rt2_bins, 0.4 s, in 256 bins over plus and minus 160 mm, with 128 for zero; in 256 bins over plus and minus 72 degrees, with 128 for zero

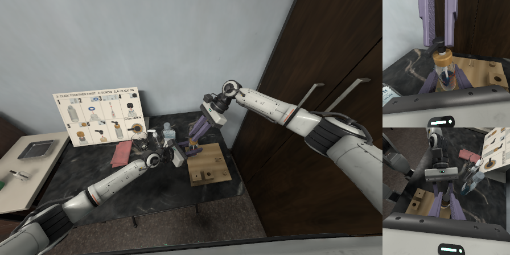R 515 -40 882, -16 56 -81, 96 28 0, 24. L 527 -59 778, 47 -77 -43, -85 -52 0, 47. Base. Head -4 48. Camera 149 -5 1349, 67 -4 -74, -7 -100 0

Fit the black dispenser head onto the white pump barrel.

0 128 128 125 128 128 128 135 128 128 128 128 128 128 174 128 128 128 128 128
